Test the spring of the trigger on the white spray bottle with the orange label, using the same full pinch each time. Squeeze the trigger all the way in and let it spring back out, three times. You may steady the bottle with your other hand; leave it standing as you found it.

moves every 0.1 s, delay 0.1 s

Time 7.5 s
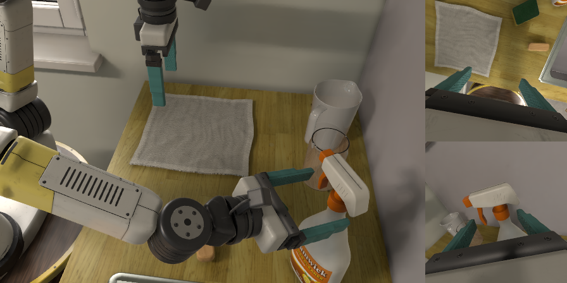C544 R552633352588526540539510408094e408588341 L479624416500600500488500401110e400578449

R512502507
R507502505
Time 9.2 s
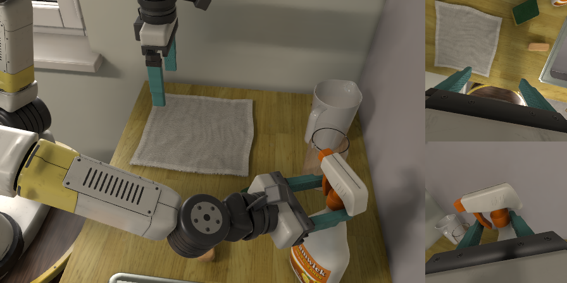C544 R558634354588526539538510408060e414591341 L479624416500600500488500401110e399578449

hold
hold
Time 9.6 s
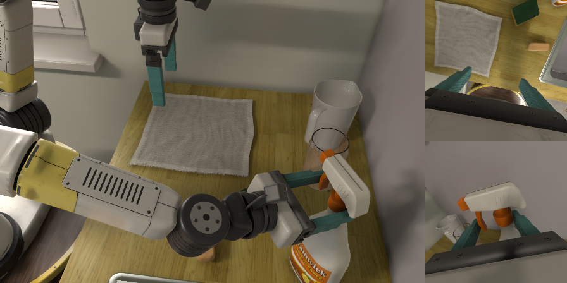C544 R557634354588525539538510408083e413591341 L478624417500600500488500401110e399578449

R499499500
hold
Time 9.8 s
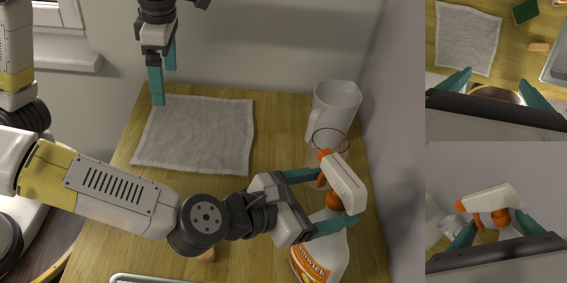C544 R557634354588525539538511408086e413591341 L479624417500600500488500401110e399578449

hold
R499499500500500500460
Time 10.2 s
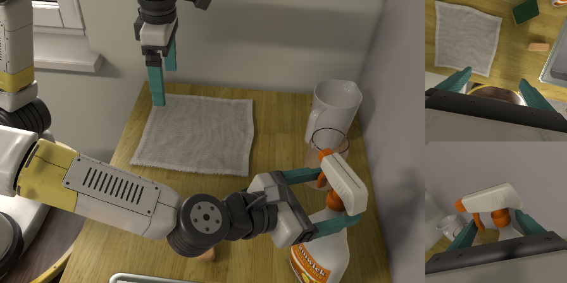C544 R558634354588525539538511408086e414591341 L479624416500600500488500401110e400578449

R498499501
hold
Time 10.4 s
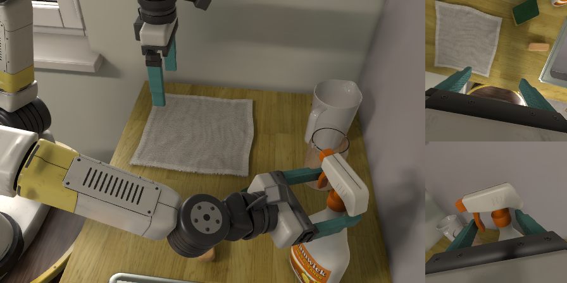C544 R558634354588525539538511408086e414591341 L479624416500600500488500401110e400578449

R499500499499500500460
R498499502500500500490
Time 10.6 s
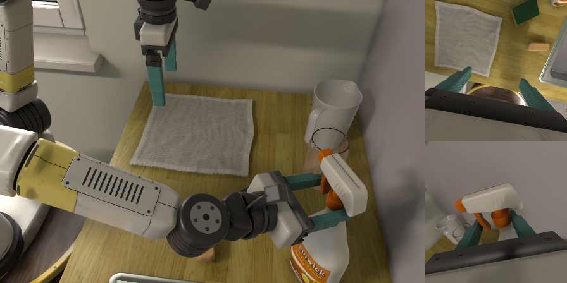C544 R558634354588525539538510408060e413591341 L479624416500600500488500401110e400578449

R498499502501500500490
R498499502501500500525
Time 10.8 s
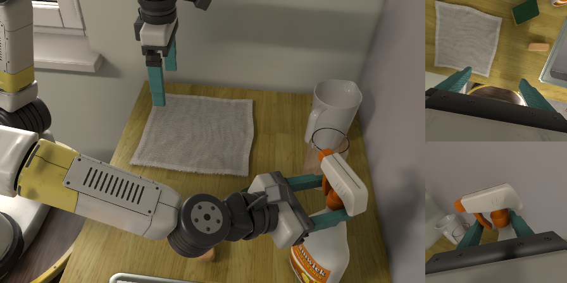C544 R558634354588526539538510408060e413591341 L479624416500600500488500401110e399578449

hold
hold
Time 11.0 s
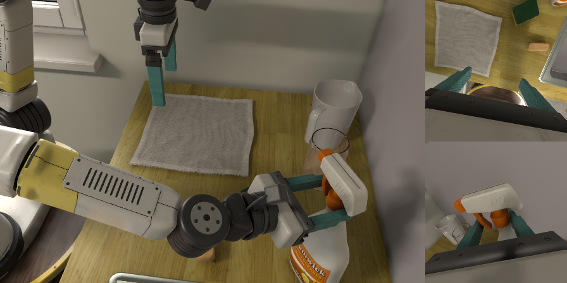C544 R558634354589525539538510408060e414591341 L479624416500600500488500401110e399578449

hold
hold
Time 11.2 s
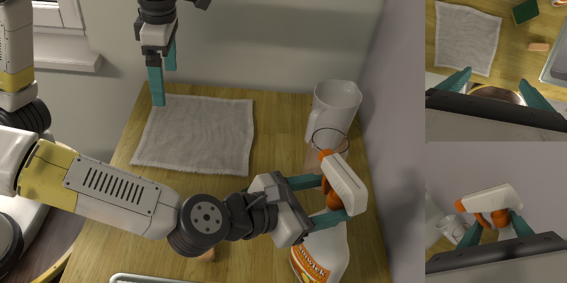C544 R558634354588525539538510408074e413591341 L479624416500600500488500401110e399578449

hold
hold
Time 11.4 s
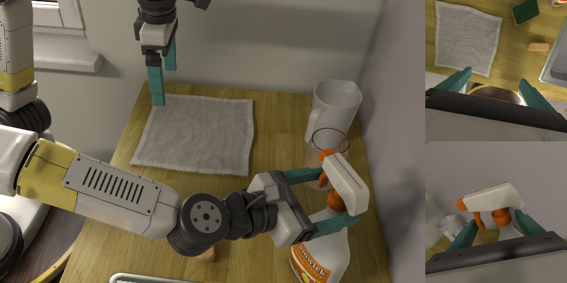C544 R558634354588525539538510408085e413591341 L479624417500600500488500401110e399578449

hold
R498499500500500500460
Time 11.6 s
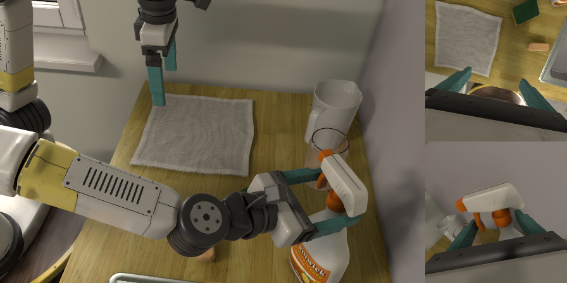C544 R558634354588525539538511408085e413591341 L479624417500600500488500401110e399578449

R499499500500500500460
R499499500500500500460
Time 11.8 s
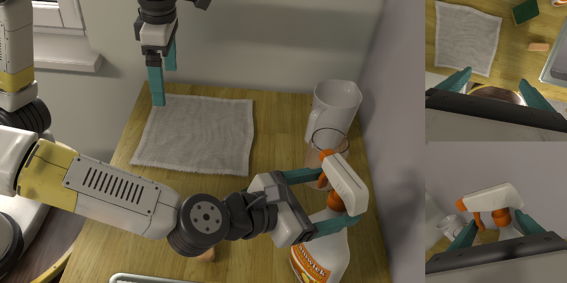C544 R557634354588525539538511408085e413591341 L479624417500600500488500401110e399578449

hold
hold
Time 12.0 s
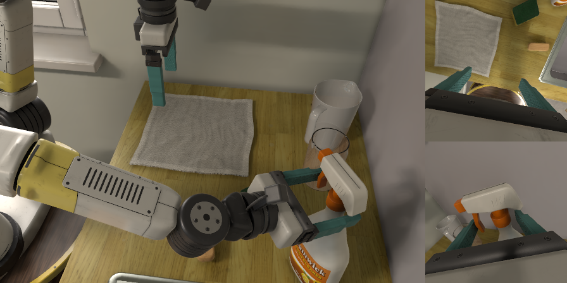C544 R558634354588525539538511408085e414591341 L479624416500600500488500401110e399578449

R498500500500500500460
R498499502501500500490
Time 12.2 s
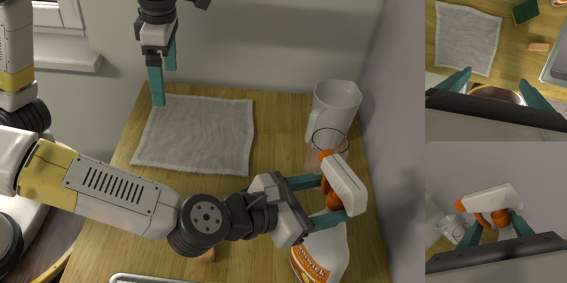C544 R558634354589525539538510408060e414591341 L479624417500600500488500401110e400578449

R498499502501500500490
R498499501501500501490
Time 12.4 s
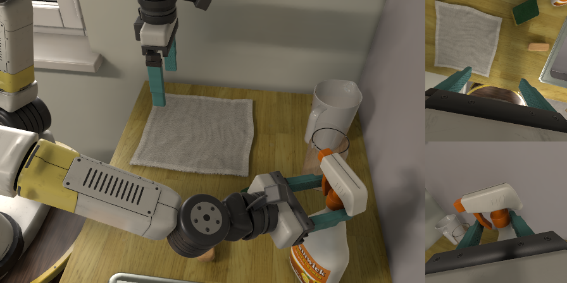C544 R558634354589525539538510408060e414591341 L479624416500600500488500401110e399578449

hold
hold
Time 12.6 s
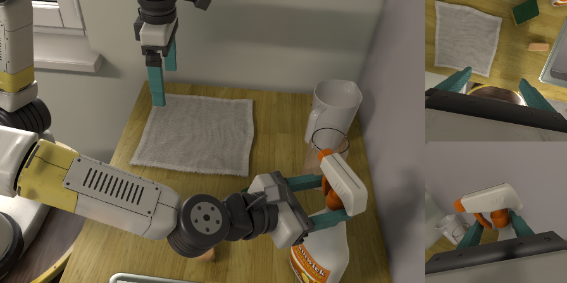C544 R558634354589525539538510408060e414591341 L479624416500600500488500401110e399578449

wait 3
R498499502501500500538
hold
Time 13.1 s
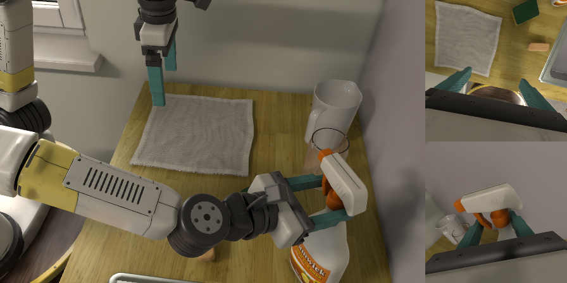C544 R558634354588526539538510408060e414591341 L479624416500600500488500401110e399578449

hold
hold
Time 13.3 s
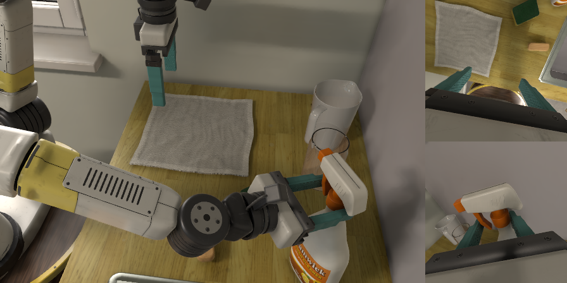C544 R558634354589525539538510408060e414591341 L479624416500600500488500401110e399578449

hold
hold
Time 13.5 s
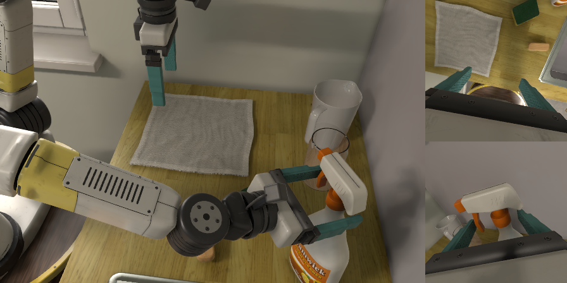C544 R558634354588525539538510408098e413591341 L479624417500600500488500401110e399578449

R494498498
R487496495
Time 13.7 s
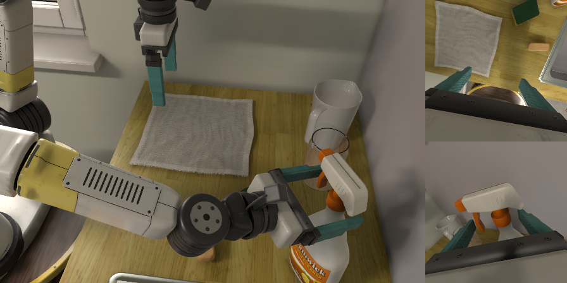C544 R558634354588525539538510408098e414591341 L479624417500600500488500401110e399578449

R480493492
R473491489
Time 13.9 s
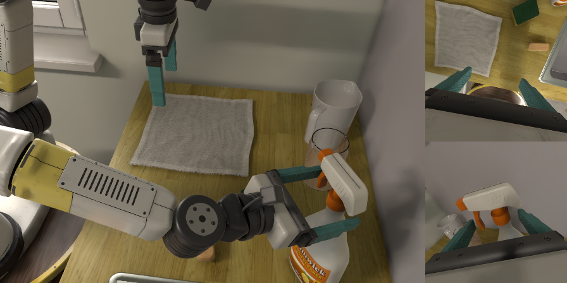C544 R555634353589525539538510408098e411590341 L479624417500600500488500401110e400578449

R469490487
R468490486
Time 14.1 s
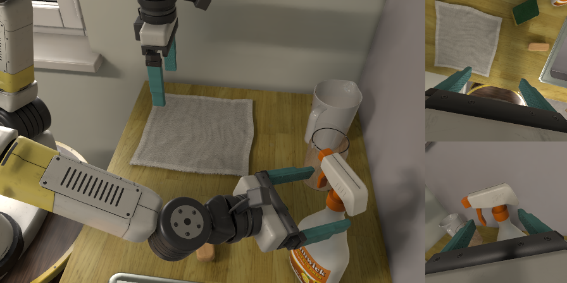C544 R550632351589525539538511408098e407588341 L479624416500600500488500401110e400578449

R470491488
R474492489
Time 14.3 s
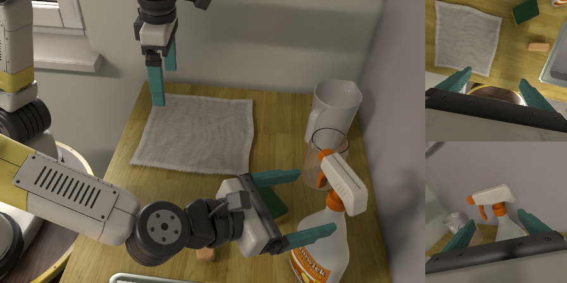C544 R543630348589525539538510408098e401585341 L479624416500600500488500401110e400578449

R479493492
R485495494
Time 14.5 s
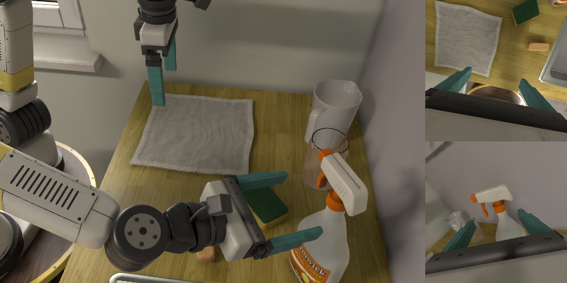C544 R537628345589525539538510408098e396583341 L479624416500600500488500401110e400578449

R491497497
hold
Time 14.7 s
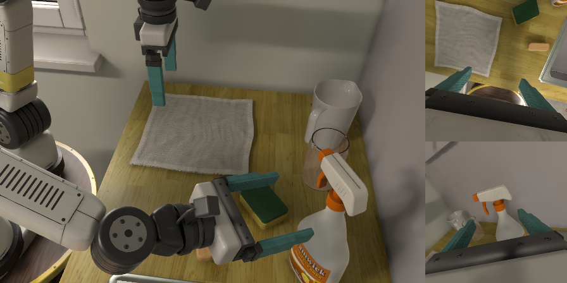C544 R534627344589525539538510408098e393582342 L479624416500600500488500401110e400578449

hold
hold
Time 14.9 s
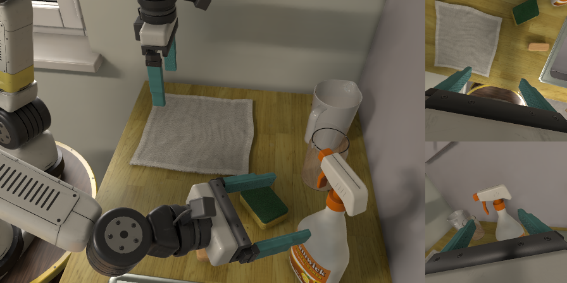C544 R533627343589525539538511408098e393582342 L479624416500600500488500401110e400578449

hold
hold
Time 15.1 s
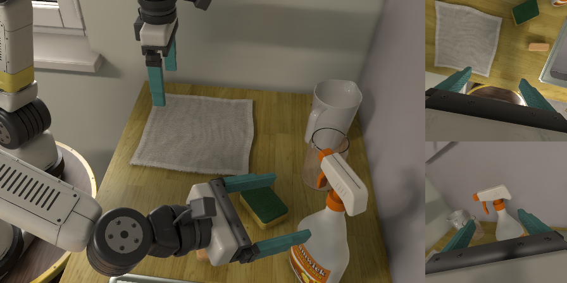C544 R533627343588525539538511408098e393582342 L479624416500600500488500401110e400578449

hold
hold
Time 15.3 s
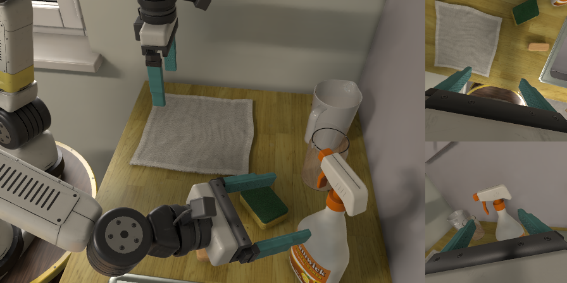C544 R533627343588525539538511408098e393582342 L479624416500600500488500401110e400578449

hold
hold
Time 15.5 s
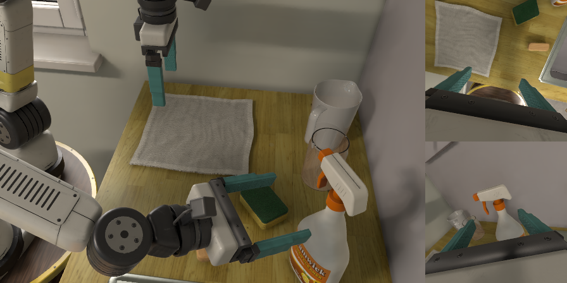C544 R533627343588525539538511408098e393582342 L479624416500600500488500401110e400578449

done
